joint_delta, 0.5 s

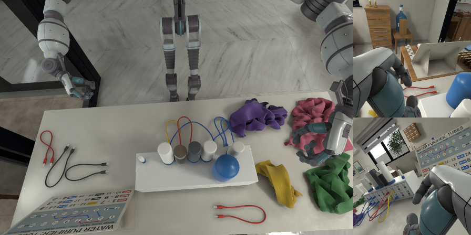R joints -27 66 16 97 -23 46 142, 469 -480 185, 9 90 -43, 98 -2 18, 11, tips 24 36 133, 26 81 135, 8 54 93. L joints 81 50 -64 68 99 -51 17, 878 336 337, 0 -59 -81, -100 2 -1, 11, tips 24 -36 134, 26 -81 135, 9 -55 93. Torso joints 554. Base. Camera 1030 -47 970, -43 -2 -90, 6 100 -5

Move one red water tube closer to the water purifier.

R499500501500500501500500t500500500i500501500m500500500 L500501500501500499500501t500500500m500500501 B618473493
